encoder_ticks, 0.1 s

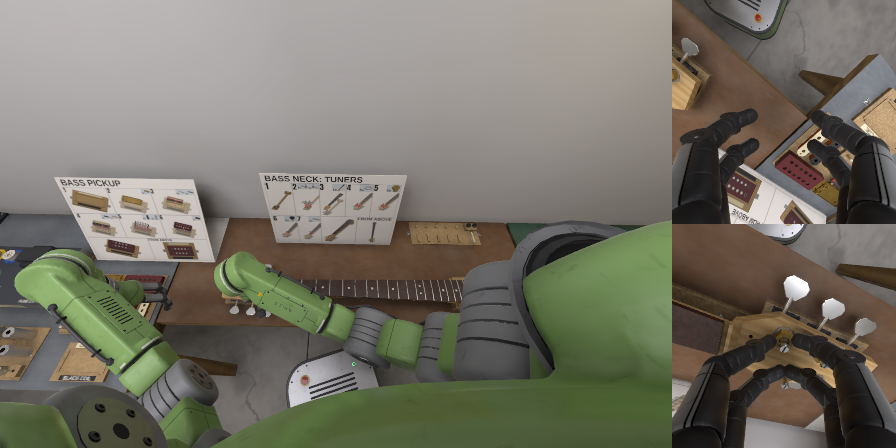R joints -51 -1 31 77 130 122 90, 390 133 64, 20 3 -98, -14 99 0, 14, tips 18 -15 147, 18 16 146, -18 6 143, -18 -6 143. L joints 35 -23 67 69 119 149 17, 385 411 134, 0 0 -100, -39 92 0, 55, tips 19 36 147, 18 -36 147, -18 -36 147, -18 35 147. Torso joints 845. Base. Head -16 57. Camera 99 -18 798, 52 -15 -84, -28 -96 0
1463,2032,2404,2926,3524,3433,3067,14,18,-15,147,18,16,146,-18,6,143,-18,-6,143,2447,1788,2809,2833,3403,3744,2241,55,19,36,147,18,-36,147,-18,-36,147,-18,35,147,845,0,0,2048,1866,2697

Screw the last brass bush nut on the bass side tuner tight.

1450,2077,2378,2897,3437,3512,3344,0,19,-2,141,18,-3,139,-18,-1,139,-18,2,139,2447,1789,2809,2832,3404,3744,2241,55,19,36,147,18,-35,146,-18,-36,147,-18,35,147,845,0,0,2048,1866,2697
